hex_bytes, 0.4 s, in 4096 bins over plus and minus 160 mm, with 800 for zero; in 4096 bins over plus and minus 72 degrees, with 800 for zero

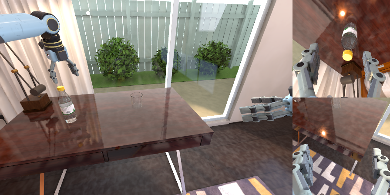R 336 228 360, -58 50 65, 75 0 67, 104. L -384 202 581, -9 97 22, -55 13 -83, 80. Head 34 28. Camera 476, 0 47 88, 100 0 0

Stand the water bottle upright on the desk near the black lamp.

8027FF80380080080000082E7F77F48037F48023A6800800
